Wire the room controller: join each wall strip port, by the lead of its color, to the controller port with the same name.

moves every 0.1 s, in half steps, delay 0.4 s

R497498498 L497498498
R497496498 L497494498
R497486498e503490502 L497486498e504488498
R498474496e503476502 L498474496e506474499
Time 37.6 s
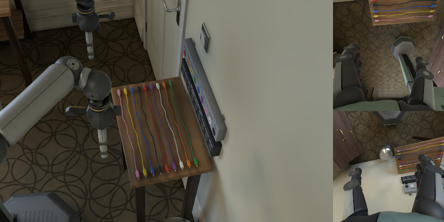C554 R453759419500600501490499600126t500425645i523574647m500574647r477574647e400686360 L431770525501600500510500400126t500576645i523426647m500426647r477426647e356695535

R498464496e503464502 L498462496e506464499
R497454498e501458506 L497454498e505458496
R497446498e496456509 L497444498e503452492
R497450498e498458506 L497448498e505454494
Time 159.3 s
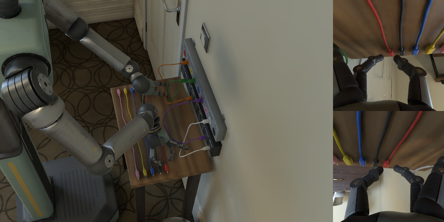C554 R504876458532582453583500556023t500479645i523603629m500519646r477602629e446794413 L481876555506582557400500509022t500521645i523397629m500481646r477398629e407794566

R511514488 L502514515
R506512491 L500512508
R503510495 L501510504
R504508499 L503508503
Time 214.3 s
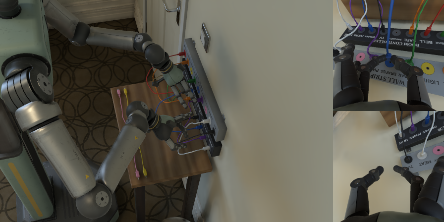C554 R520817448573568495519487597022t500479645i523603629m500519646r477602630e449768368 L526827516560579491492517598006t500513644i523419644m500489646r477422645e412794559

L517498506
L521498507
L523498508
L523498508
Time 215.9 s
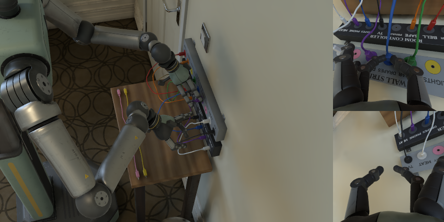C554 R520817448573568495519487597022t500479645i523603629m500519646r477602630e449768368 L532827517560580491492517598005t500512643i523419644m500489646r477422645e417792558

Lt500500499
Lm500500499
L496498501t500501500m500498500
Lt500505501i500493496m500493500r500492496
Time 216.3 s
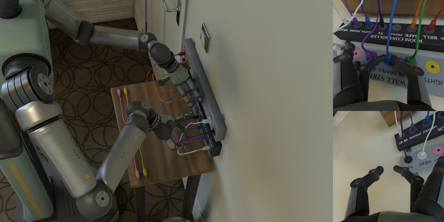C554 R520817448573568495519487597022t500479645i523603629m500519646r477602630e449768368 L531827517560579491492517598009t500514644i523419644m500488647r477422645e416792558

Lt500507501i500489493r500486492
Li500488492m500496500r500484491
R496500501 L496496501t500503501i500488492r500485490
R481502503500502502500 L487484503500500498500t500500501i500489492r500489491
R462502505500506502500 L476470504i500492493r500495495
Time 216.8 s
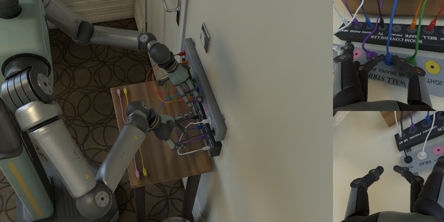C554 R520817448573568495519487597022t500479645i523603629m500519646r477602630e449768368 L531827517560579491492517598016t500517644i523416642m500483647r477419644e416792558

R436506507499508504500 L466456506501498496500r500493494
R419508508500510506500 L455450507501496496500i500498498
R407512509502512509500 L439454513503490497500i500498498
R403512508502514509500 L423466520502484499500r500498498
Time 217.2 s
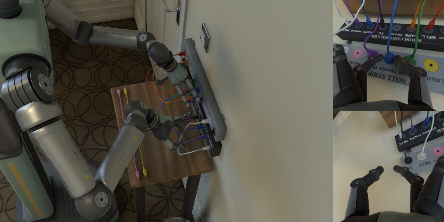C554 R518818448572569495520487597022t500479645i523603629m500519646r477602630e448769368 L529825517561579491492517598023t500521645i523401632m500481647r477403634e415793559

R399514509501512511500 L411488527502476500500
R401518510503512513500e457536514 L405508532503470503500i500497498
R411532510504514516500e457534516 L402516535503468505500
R425548510506516518500 L402516537501468504500i500496496
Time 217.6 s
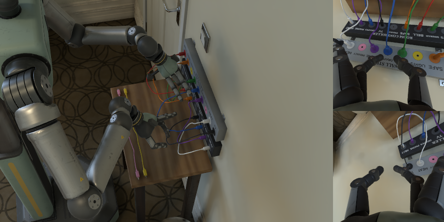C554 R500820450568573490528487595022t500479645i523603629m500519646r477602630e442775369 L518815519563577496487516598022t500521645i523402633m500481647r477397629e408796558

R450562508507522514500 L402516535501468504500i500497497
R476574506506528510500 L403516533500468506500
R496582507502530507500 L403516533500468506500
R507584506500530506500 L403516533500468506500
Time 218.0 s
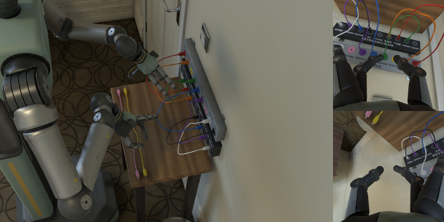C554 R479827452558580486539488591022t500479645i523603629m500519646r477602630e434782372 L498817527561579511466514593022t500521645i523400632m500481647r477397629e395797568

R509580504497530505500 L402516535499470506500
R509578504494532507500 L402518535499470506500
R509574506493530504500 L411528533499470506500
R511570505491528502500 L425542528497468505500
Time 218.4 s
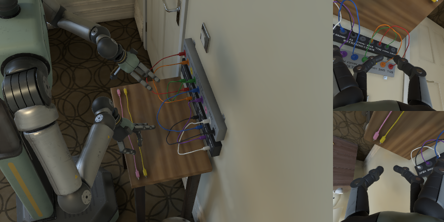C554 R475844453549584477558489581022t500479645i523603629m500519646r477602630e432787378 L476820535554580525444512582022t500521645i523398629m500481647r477397629e385792582

R515566506489518501500 L449558520495466505500
R513560505491508502500 L474570514495466505500
R510544502494504500500 L494578507497468505500
R506526500 L506584501499468506500
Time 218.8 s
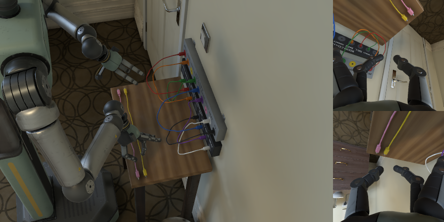C554 R477861454538584463575495565022t500479645i523603629m500519646r477602630e432793389 L456826542544583535426511567022t500521645i523398629m500481647r477397629e376787591

R502510499500500500500 L509582498501468504500
L509578498505468505500
R498500500500500500500 L512574501507470506500
L512572501507472506500
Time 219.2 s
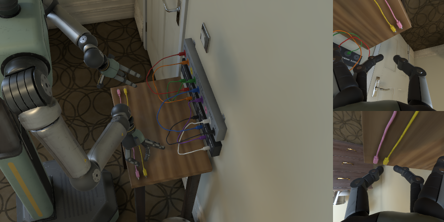C554 R480873455535582454580499560022t500479645i523603629m500519646r477602630e436795399 L452842546531585542412510546022t500521645i523398629m500481647r477397629e375787591

L514568502509480504500
R498498500 L514564502509490504500
L512546503506496501500
L506526501502498500500
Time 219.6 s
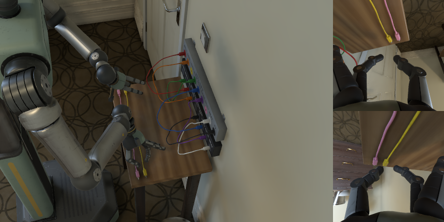C554 R480873454535582454580500560022t500479645i523603629m500519646r477602630e436795400 L454859546516585551403504523022t500521645i523398629m500481647r477397629e383792582

L500512500
hold
hold
hold
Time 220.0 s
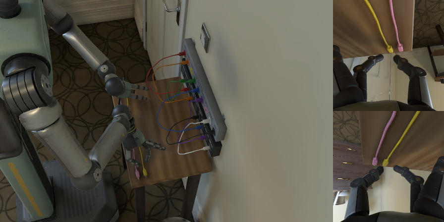C554 R480873454535582454580500560022t500479645i523603629m500519646r477602630e436795400 L457872547509582557401501516022t500521645i523398629m500481647r477397629e391795575

hold
hold
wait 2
R507508489 L502508509
R513516481 L504516517
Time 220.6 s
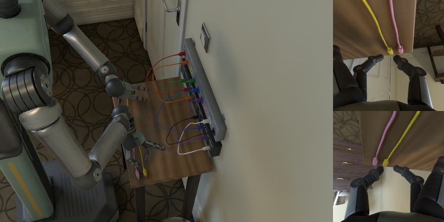C554 R480873454535582454580500560022t500479645i523603629m500519646r477602630e436795400 L457873547509582556401501516022t500521645i523398629m500481647r477397629e392795575

R516520479 L505518520
R513520483 L503518519
R508518485500502500500 L500516515
R502514490 L498514510
R501512494 L499514504500500500500
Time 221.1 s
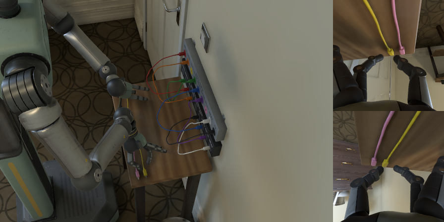C554 R482876452535582454580500560022t500479645i523603629m500519646r477602630e437795400 L458875549509582556401501515022t500521645i523398629m500481647r477397629e392794575

R503510497 L501512502
R504506499
Lt500501500
hold
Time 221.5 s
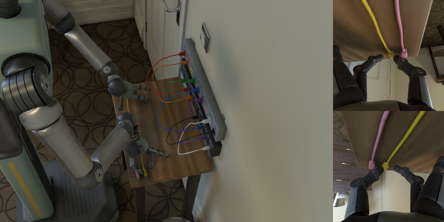C554 R484880449534582454581500559022t500479645i523603629m500519646r477602630e438794399 L458879552509582556401500516022t500521645i523398629m500481647r477397629e393794576

hold
Rt500503500m500497500r500501499 Lt500496500m500504500
Rt500505500m500496500 Lt500494500m500505500
Rm500496500 Lm500505500
Rt500505500m500496500 Lt500494500m500505500
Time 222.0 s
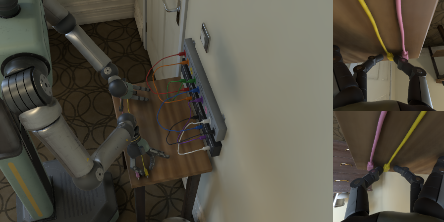C554 R485881449534582454581500559022t500479645i523603629m500519646r477602630e438794400 L459880552509582556401500515023t500521645i523398629m500481647r477397629e394794575

Rt500505500m500496500 Lt500494500m500505500
Rt500505500m500496500 Lt500498499m500502499
Rt500506500m500496500 Lt500487494i500503502m500520490r500503503
Rt500502499m500499499 Lt500476486i500506505m500537476r500506505
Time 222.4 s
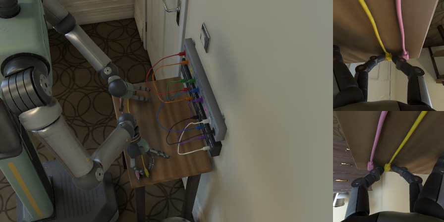C554 R485881449534582454581500559017t500481645i523603629m500515646r477601631e438794400 L459880552509582556401500515013t500516645i523398629m500485647r477397629e394794575

Rt500514494i500498502m500481491r500499500 Lt500468479i500506505m500545465r500506505
Rt500526486i500495504m500464477r500497502 Li500506505m500544467r500506505
Rt500533480i500493506m500456467r500495504 Lt500470481i500506505r500506505
Ri500494505m500458468r500495504 Li500507505r500506505
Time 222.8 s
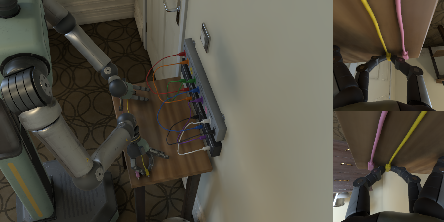C554 R485881449534582454581500559012t500483646i523603629m500513647r477601631e438794400 L459880552509582556401500515009t500514645i523398630m500487646r477398629e394794575

Rt500532480i500494505r500496503 Li500507504r500506504
Ri500494505r500497502 Li500507504r500504503
Ri500493505 Li500507504r500503502
Li500507504r500503502
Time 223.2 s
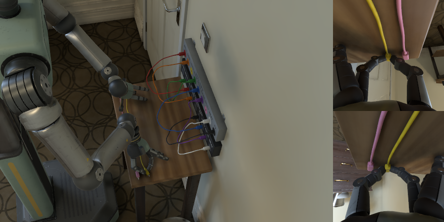C554 R485881449534582454581500559006t500485644i523598633m500509645r477594637e438794400 L459880552509582556401500515006t500512644i523406636m500488645r477406636e394794575

Lr500501501
Rt500531481i500494504r500501499
R494490499 L496492499i500507504
R492472498 L494474499
